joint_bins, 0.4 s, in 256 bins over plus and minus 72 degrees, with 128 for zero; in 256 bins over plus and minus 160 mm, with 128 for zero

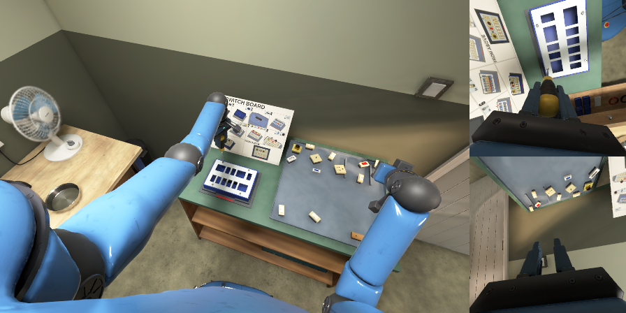R joints 18 5 133 0 -87 0, 541 -360 410, 75 -23 -62, 29 96 0, 26. L joints 0 51 35 1 -87 59, 699 208 215, -1 -1 -100, -86 52 0, 30. Torso joints 827. Base. Camera 101 15 945, 58 13 -80, 21 -98 0

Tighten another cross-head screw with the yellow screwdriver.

128 128 128 128 128 128 71 127 129 126 128 129 46 1 128 128 128 128
